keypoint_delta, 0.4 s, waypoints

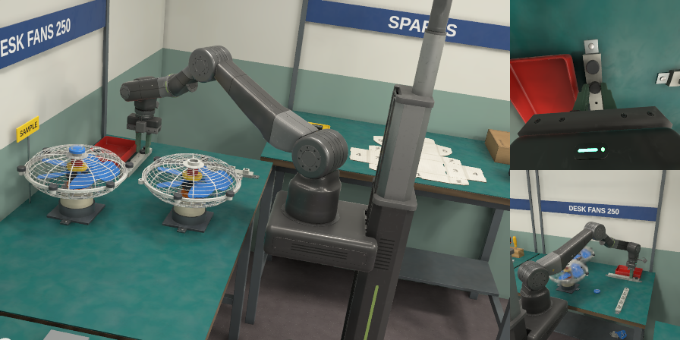R -303 832 2058, -1 100 0, 99 0 -16, 21. Base. Camera 865, 4 39 92, 99 -12 0

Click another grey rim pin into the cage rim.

R521429477521500498479500502 B500500500
